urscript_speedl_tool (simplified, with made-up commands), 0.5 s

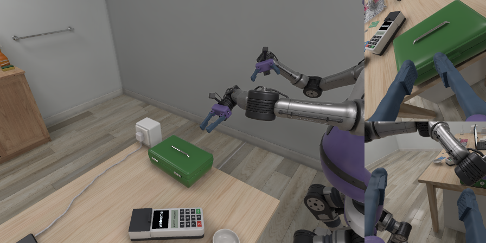R 377 396 1057, -28 9 -95, -88 38 30, 100. L 78 541 839, -69 43 -58, -56 19 81, 26. Camera 685, -2 52 86, 100 5 0

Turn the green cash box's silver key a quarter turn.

right: speedl(in_tool([0.000, 0.000, 0.000, 0.00, 0.00, 0.00]), a=5)
right: rq_move(0)
left: speedl(in_tool([-0.139, 0.090, 0.078, 0.19, 0.11, -0.46]), a=5)
left: rq_move(188)
